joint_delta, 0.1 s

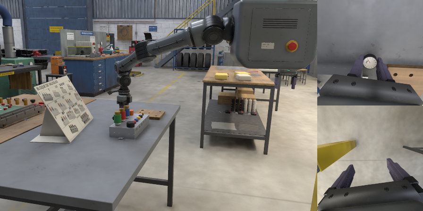R joints 102 44 -115 94 -73 8 139, 518 -289 205, 0 0 -100, 0 100 0, 94. L joints 33 70 -47 47 -70 -5 -47, 357 703 37, 0 0 -100, 95 -30 0, 38. Torso joints 525. Base. Camera -1269 420 485, 97 5 -23, 5 -100 2

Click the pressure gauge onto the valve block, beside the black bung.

R500499500500500500501500 L500518507525486500513489 B500500500
